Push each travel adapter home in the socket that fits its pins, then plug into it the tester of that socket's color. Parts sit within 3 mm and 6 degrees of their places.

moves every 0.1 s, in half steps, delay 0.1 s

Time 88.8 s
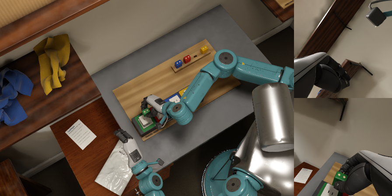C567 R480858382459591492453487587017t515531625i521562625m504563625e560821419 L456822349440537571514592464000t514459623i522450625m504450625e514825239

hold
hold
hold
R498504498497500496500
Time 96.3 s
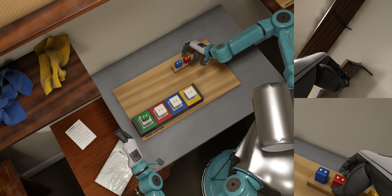C567 R529880461458590492455487588038t515520624i521573626m504573626e627827471 L457821349440537571514592464000t514459624i521450626m504450625e514825239

hold
hold
hold
Rt500503500i500495500m500496500
Rt500506500i500493500m500494500
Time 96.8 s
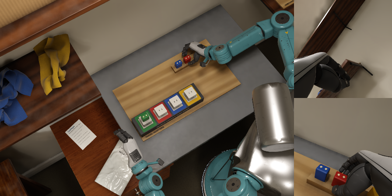C567 R529881461458590492455487588038t515520624i521573626m504573626e627828471 L457821349440537571514592464000t514459624i522450625m504450625e514825239

Ri500493500
Rt500505500i500493500m500494500
Rt500504500i500493500m500494500
Rt500504500i500492500m500494500
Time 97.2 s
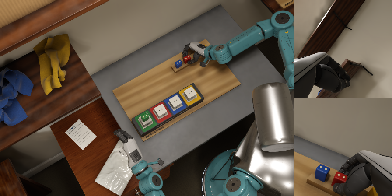C567 R529881461458590492455487588023t515527625i521564626m504566626e627828471 L457821349440537571514592464000t514459624i522450625m504450625e514825239

Rt500505500m500494500
Rt500500499i500498499m500494500
Rt500506499i500493498m500498499
Rt501514496i500489496m501497497
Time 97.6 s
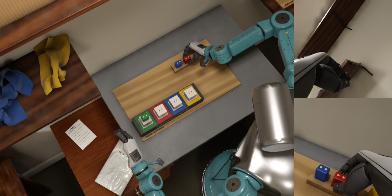C567 R529881461458590492455487588019t515526625i521560626m504561626e627828471 L457821349440537571514592464000t514459624i522450625m504450625e514825239

Rt502522494i499485495m501496497
Rt502523493m501495497
R500496498i499485494m500494498
R500476498
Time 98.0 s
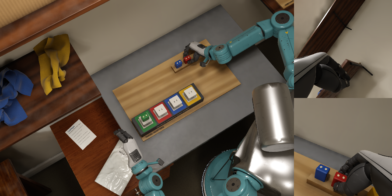C567 R529881461458590492455487588017t515528625i521559626m505561625e627828471 L457821349440537571514592464000t514459624i522450625m504450625e514825239

R497452496
R491430481
R481420463e471462499
R471424440500498500500e450460495
